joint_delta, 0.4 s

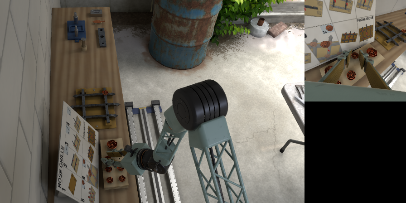R joints -17 45 129 144 43 5, 750 364 796, 48 56 -67, 77 -64 0, 32. Torso joints 31. Base. Camera -32 452 2185, 61 -20 -77, -17 -98 11

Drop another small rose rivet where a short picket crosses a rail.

R500496500498497503468
